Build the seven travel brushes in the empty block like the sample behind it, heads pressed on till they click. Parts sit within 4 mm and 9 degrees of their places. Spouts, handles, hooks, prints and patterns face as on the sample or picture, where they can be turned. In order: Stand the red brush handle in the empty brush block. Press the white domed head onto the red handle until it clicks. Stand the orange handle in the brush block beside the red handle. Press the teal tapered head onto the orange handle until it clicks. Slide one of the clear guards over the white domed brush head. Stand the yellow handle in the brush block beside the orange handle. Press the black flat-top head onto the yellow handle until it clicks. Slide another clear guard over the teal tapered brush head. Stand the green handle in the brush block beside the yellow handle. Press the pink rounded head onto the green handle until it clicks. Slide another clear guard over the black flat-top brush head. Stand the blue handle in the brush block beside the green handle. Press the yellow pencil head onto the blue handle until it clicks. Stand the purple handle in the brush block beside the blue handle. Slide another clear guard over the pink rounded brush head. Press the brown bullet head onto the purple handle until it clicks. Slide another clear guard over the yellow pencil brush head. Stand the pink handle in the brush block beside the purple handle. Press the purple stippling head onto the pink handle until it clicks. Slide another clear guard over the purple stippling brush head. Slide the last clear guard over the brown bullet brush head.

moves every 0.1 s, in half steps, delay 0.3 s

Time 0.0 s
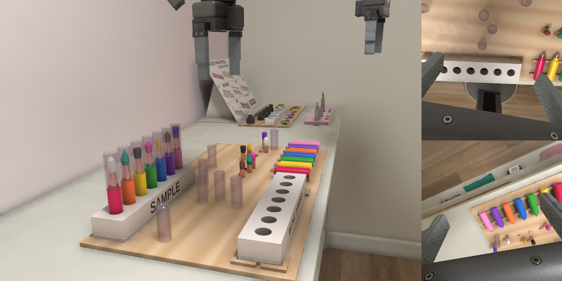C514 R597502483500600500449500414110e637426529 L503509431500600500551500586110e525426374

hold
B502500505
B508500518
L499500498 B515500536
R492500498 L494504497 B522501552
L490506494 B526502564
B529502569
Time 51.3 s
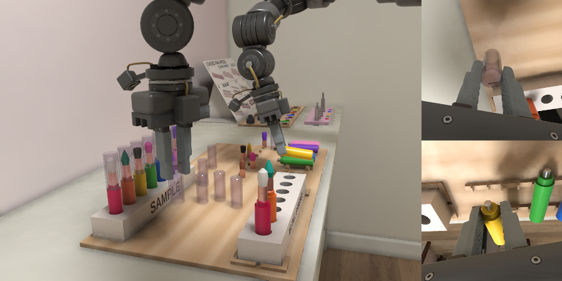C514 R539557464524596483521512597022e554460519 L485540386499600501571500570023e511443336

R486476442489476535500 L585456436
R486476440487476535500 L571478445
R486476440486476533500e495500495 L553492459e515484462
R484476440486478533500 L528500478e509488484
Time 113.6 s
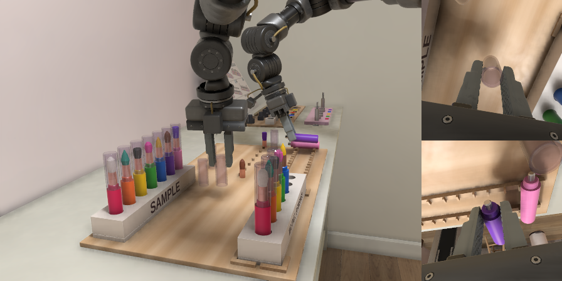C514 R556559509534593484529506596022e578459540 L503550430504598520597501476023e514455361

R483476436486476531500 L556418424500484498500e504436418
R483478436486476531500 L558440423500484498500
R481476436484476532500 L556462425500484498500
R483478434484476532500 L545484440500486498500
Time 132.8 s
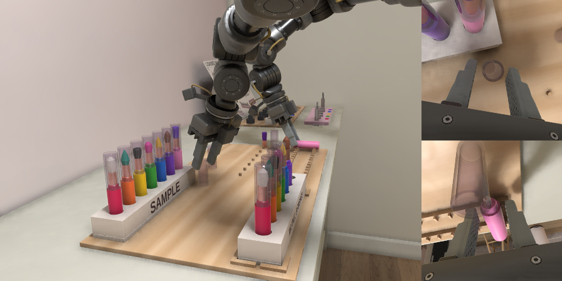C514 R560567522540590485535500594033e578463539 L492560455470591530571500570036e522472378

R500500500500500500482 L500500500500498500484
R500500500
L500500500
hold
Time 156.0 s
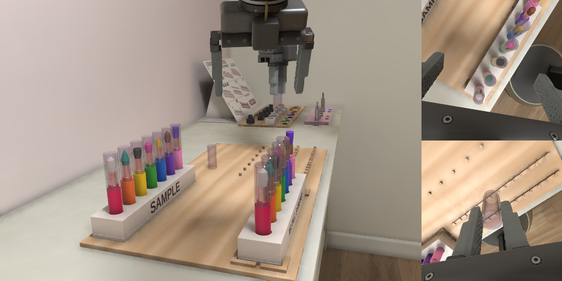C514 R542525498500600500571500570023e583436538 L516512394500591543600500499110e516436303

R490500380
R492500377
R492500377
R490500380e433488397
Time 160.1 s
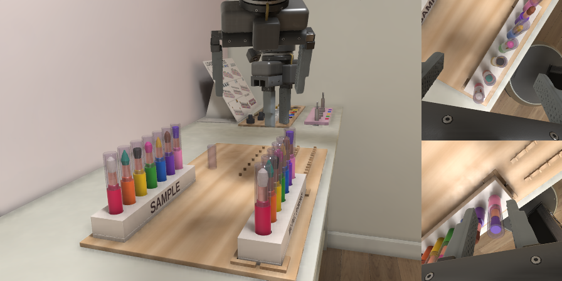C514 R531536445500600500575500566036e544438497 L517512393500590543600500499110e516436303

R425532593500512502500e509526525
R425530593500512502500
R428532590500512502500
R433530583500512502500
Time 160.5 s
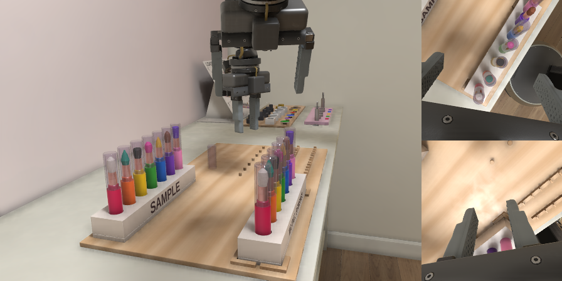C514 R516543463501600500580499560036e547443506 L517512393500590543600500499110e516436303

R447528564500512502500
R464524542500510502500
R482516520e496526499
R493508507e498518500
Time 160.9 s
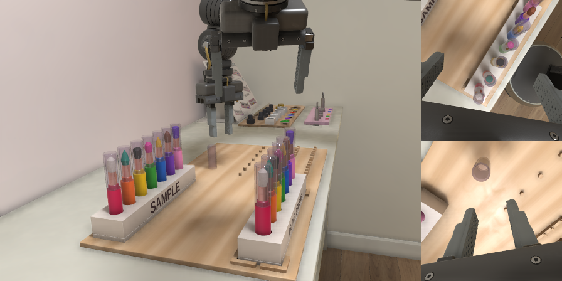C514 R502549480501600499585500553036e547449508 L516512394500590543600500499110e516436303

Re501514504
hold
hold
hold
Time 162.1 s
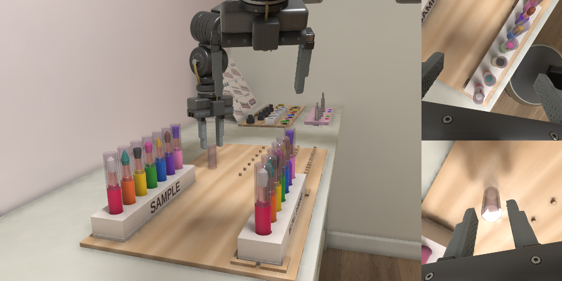C514 R497559486500600500587500550036e546458508 L516512393500590543600500499110e516436303

hold
R500500500500500500485
hold
hold
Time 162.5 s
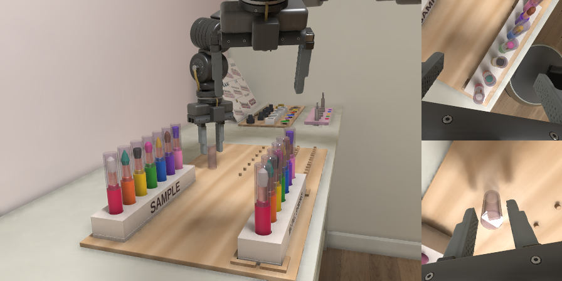C514 R497561486500600500587500550036e546460508 L516512393500590543600500499110e516436303

hold
R502498498500500500497
R502492498
R502482498
R503458495
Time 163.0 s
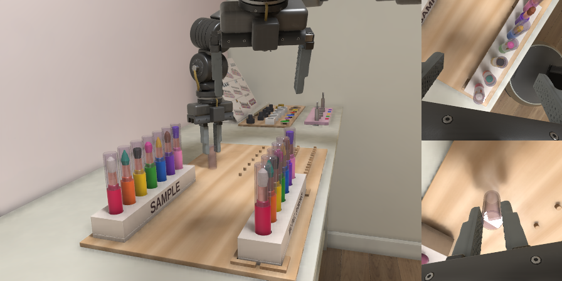C514 R497561486500600500587500550023e546460508 L516512393500590543600500499110e516436303

R508434488
R518410470e509436502
R531400451
R540398435
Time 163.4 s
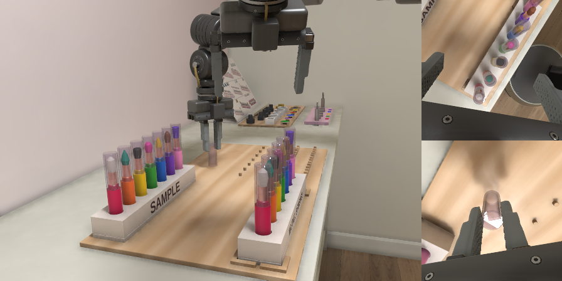C514 R497558486500600500587500550023e546458508 L516512393500590543600500499110e516436303

R545402428
R546410424
R549418419e504440477
R552436414e498434462
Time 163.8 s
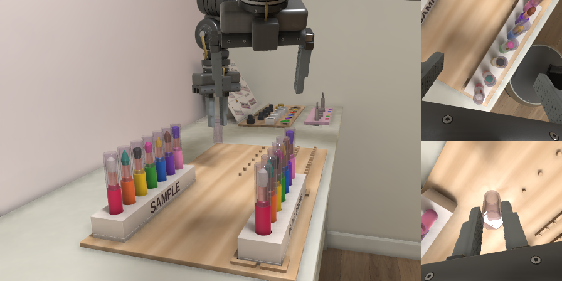C514 R502540477499600500587501550023e549445510 L516512393500590543600500499110e516436303

R555458409e493444455
R557478407
R557492407
R555500409
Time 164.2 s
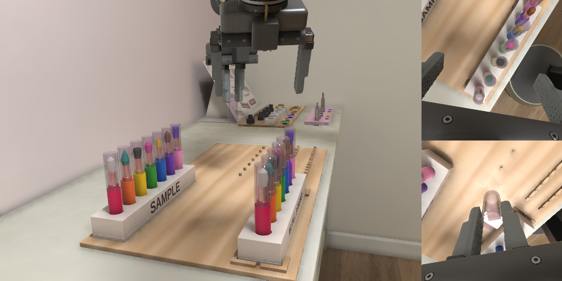C514 R512524462499600500587501550023e550433506 L516512394500591543600500499110e516436303

R557502409
R556500411
R551500416
R538510435
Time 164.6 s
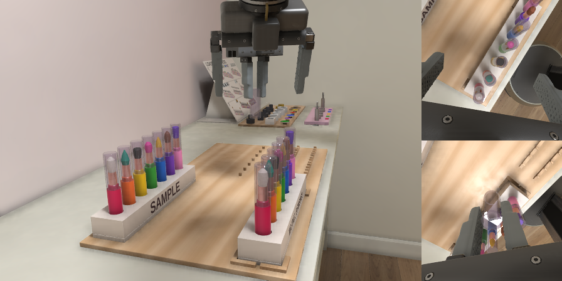C514 R522521445499600500587501550023e546429496 L516512393500590543600500499110e516436303

R526520458
R513518481
R505510493
hold
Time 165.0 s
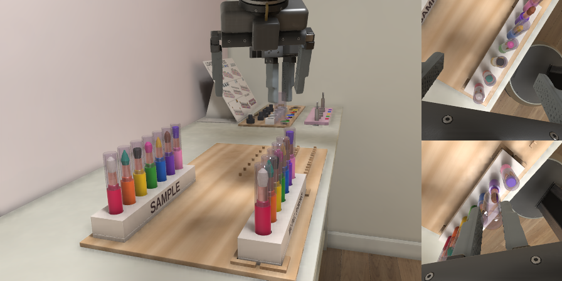C514 R532522429499600500587501550023e542429485 L517512393500590543600500499110e516436303

hold
hold
R500504500502500500500e501494494
R500510502502500502500
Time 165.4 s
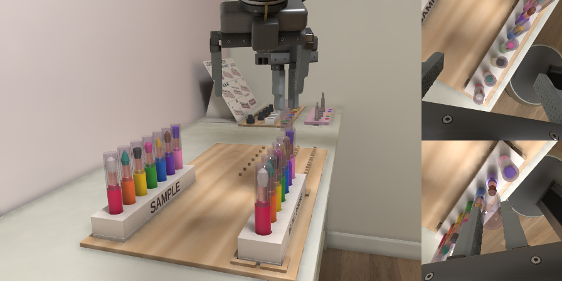C514 R534524426500600500587500550023e540431482 L516512394500591543600500499110e516436303

R500522502502500502500
R502534502
R502550500
R500556500
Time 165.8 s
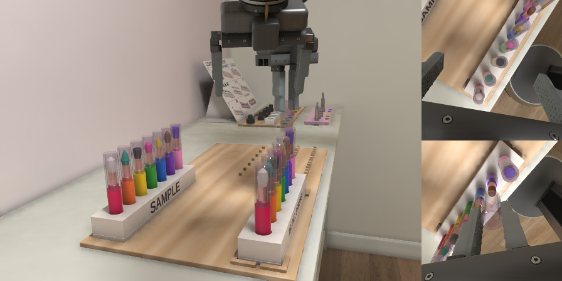C514 R534525426500600501587500550023e540430481 L516512393500590543600500499110e516436303

R498554500
R500548502
R502534500
R502522500
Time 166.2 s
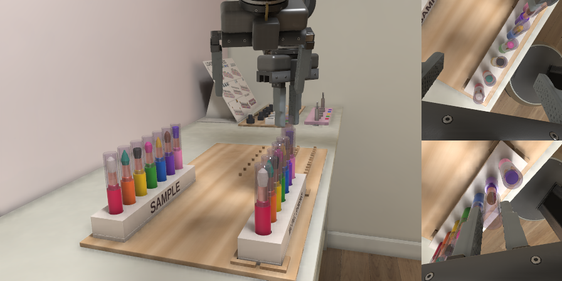C514 R534533426499600501587500550023e538437480 L516512393500590543600500499110e516436303

R500514500
R500510500500500500510
R500510500
hold
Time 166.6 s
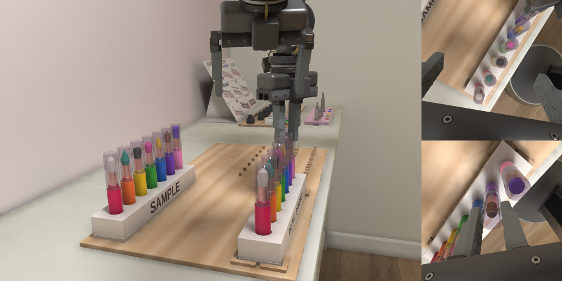C514 R534541426499600501587500550023e536443479 L516512393500590543600500499110e516436303

hold
hold
R502492500
R500482502
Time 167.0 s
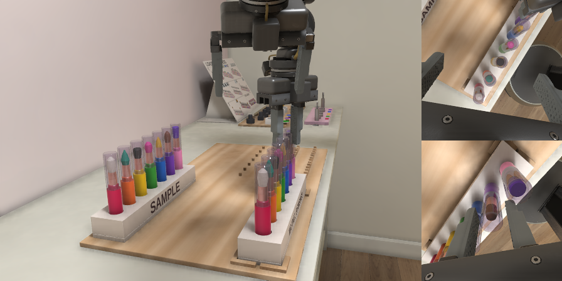C514 R534542426499600501587500550033e536444479 L516512393500590543600500499110e516436303

R499458504
R500432512e519442515
R506410531e534420536
R513400553500500500540e546420558
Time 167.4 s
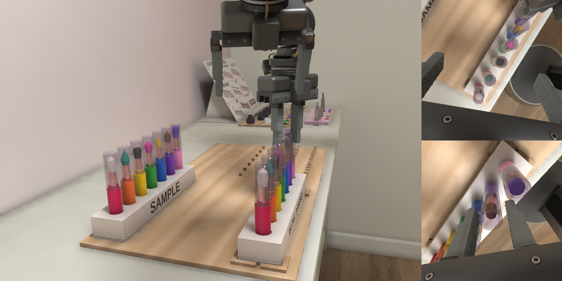C514 R534541426499600501587500550033e536443480 L517512393500590543600500499110e516436303

R517404574500500500540e557430580
R516416589500500500540e565442589
R516442593500500500540e563460589
R515464585500500498540
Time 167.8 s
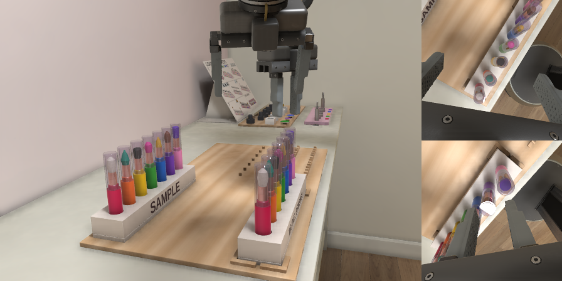C514 R535525432499600501587500550033e542430486 L516512393500590543600500499110e516436303

R512484561502500498540
R506494538502500500530
R503500516
hold
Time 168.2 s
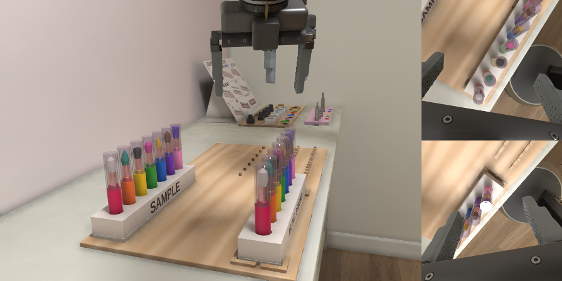C514 R538513448499600500587501550080e554422503 L516512394500590543600500499110e516436303

hold
hold
hold
hold
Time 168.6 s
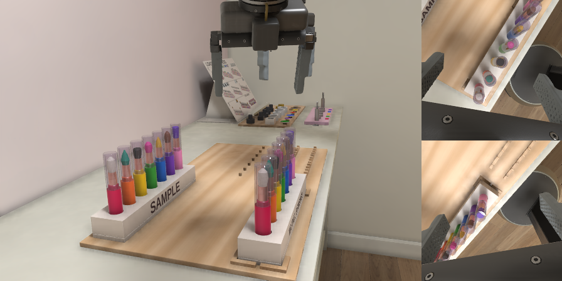C514 R539512453499600501587501550110e557422508 L516512393500590543600500499110e516436303

hold
hold
hold
hold
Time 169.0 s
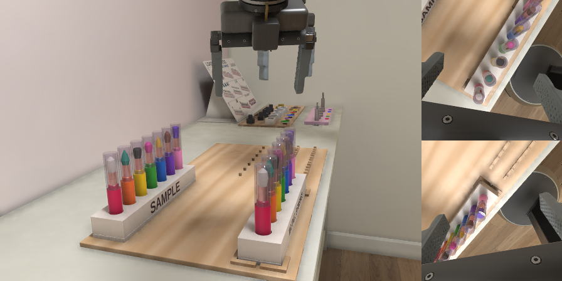C514 R539512454499600501587500550110e557422508 L516512393500590543600500499110e516436303

R500500500
hold
hold
hold
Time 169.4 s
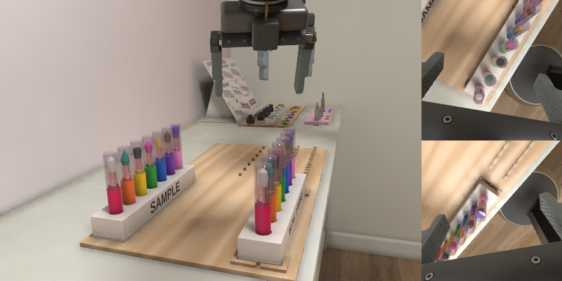C514 R539512453499600501587500550110e557422508 L516512393500590543600500499110e516436303

done
